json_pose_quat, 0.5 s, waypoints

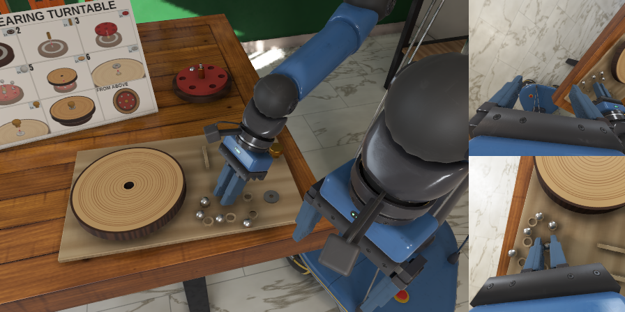R 534 -122 33, 48 -1 -88, 0 -100 1, 17. L 553 158 211, 10 -9 -99, 9 -99 10, 94. Base. Camera 760 265 584, -38 -60 -70, -84 55 -1
{"right": {"position": [0.534, -0.122, 0.033], "rotation": [0.005, 0.968, -0.001, 0.249], "gripper": 0.017}, "left": {"position": [0.553, 0.158, 0.211], "rotation": [0.046, 0.997, 0.045, 0.049], "gripper": 0.094}, "base": [0.000, 0.000, 0.000]}

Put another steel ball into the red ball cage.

{"right": {"position": [0.534, -0.122, 0.058], "gripper": 0.014}}
